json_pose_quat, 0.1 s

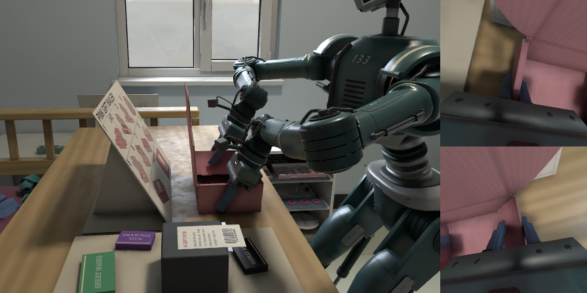R 445 -112 65, 53 -1 -85, -1 -100 1, 36. L 444 100 24, 50 0 -87, 0 -100 0, 9. Base. Camera 556 990 458, -11 -94 -31, -99 11 2
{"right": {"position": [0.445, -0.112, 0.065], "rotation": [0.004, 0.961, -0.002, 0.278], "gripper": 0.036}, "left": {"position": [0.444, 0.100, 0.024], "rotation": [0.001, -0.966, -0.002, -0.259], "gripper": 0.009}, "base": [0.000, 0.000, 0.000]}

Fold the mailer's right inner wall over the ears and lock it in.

{"right": {"position": [0.448, -0.118, 0.046], "rotation": [0.002, 0.961, -0.001, 0.277], "gripper": 0.022}, "left": {"position": [0.445, 0.099, 0.023], "rotation": [-0.002, -0.964, 0.001, -0.265], "gripper": 0.007}}
